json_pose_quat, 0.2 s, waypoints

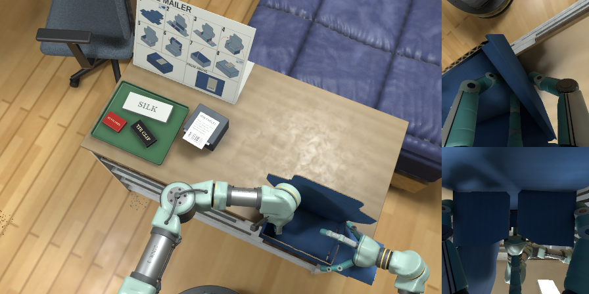R 532 -173 803, -1 91 -41, -87 19 45, 142, tips 0 -98 137, 80 50 139, -59 34 147. L 531 2 766, 0 -3 -100, -2 100 -3, 40, tips 0 32 147, 23 -14 147, -22 -14 147. Base. Camera 260 64 2052, 30 15 -94, 43 -90 0
{"right": {"position": [0.532, -0.173, 0.803], "rotation": [0.270, -0.426, 0.723, 0.472], "gripper": 0.142, "thumb": [0.000, -0.098, 0.137], "index": [0.080, 0.050, 0.139], "middle": [-0.059, 0.034, 0.147]}, "left": {"position": [0.531, 0.002, 0.766], "rotation": [0.000, -0.010, 1.000, -0.017], "gripper": 0.040, "thumb": [0.000, 0.032, 0.147], "index": [0.023, -0.014, 0.147], "middle": [-0.022, -0.014, 0.147]}, "base": [0.000, 0.000, 0.000]}

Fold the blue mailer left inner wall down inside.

{"right": {"rotation": [0.269, -0.426, 0.723, 0.473], "thumb": [0.000, -0.094, 0.139], "index": [0.079, 0.045, 0.141]}, "left": {"position": [0.531, 0.003, 0.766], "gripper": 0.022, "thumb": [0.000, 0.031, 0.146], "index": [0.019, -0.010, 0.147], "middle": [-0.017, -0.011, 0.147]}}
